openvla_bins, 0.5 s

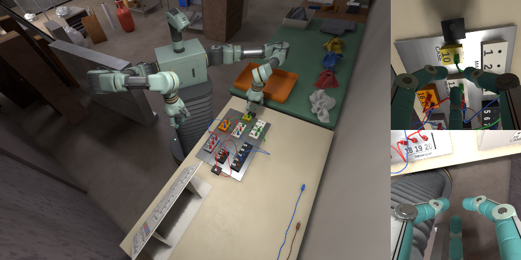R -84 -39 847, 10 59 80, -96 28 -8, 23, tips 0 -19 146, 17 9 147, -17 10 147. L 341 -138 1069, 6 59 81, 98 14 -18, 26, tips 0 21 147, 19 -10 147, -18 -11 147. Base. Camera 947, -10 -59 -80

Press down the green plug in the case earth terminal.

128 128 128 128 128 128 41 128 128 128 128 128 128 128 128 128 132 145 152 128 128 129 47 128 128 128 128 128 128 128 128 128 128 128 128
